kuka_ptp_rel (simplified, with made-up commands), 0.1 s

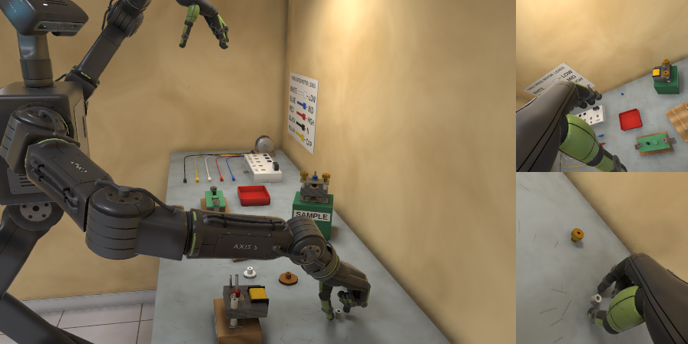R joints 66 61 -75 62 95 -41 -19, 594 -471 19, 4 1 -100, 98 21 4, 14, tips 15 26 124, 16 67 125, 7 43 74, -10 40 66, -22 39 59. L joints 143 19 -90 80 102 -103 68, 423 56 515, 0 0 -100, -99 -14 0, 96, tips 15 12 123, 21 -106 124, 4 -106 125, -13 -107 122, -28 -104 102. Torso joints 428. Base. Camera 234 -1060 530, 28 91 -32, 96 -29 2

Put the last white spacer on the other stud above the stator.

R: GRIP(7.2)
R: SET_thumb({thumb_x -0.1, thumb_y 3.0, thumb_z 0.0})
R: SET_index({index_x 0.0, index_y -2.1, index_z 0.0})
